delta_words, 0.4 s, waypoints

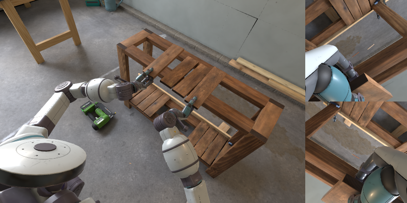R 278 768 580, 64 -30 71, 20 95 22, 13, tips 22 38 153, 29 72 154, 6 72 153. L 36 765 790, 63 -30 71, -20 -95 -23, 13, tips 22 -38 153, 29 -72 154, 6 -72 154. Base. Camera 1585, 5 80 59, 100 -6 0

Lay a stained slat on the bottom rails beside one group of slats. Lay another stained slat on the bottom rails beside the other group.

R left 57 down 30 near 62 tipaway 12 tipright 10 close 13t503530488i500483493m501491496 L left 54 down 32 near 62 tipaway 12 tipright 10 close 13t503469488i500517493m501508497
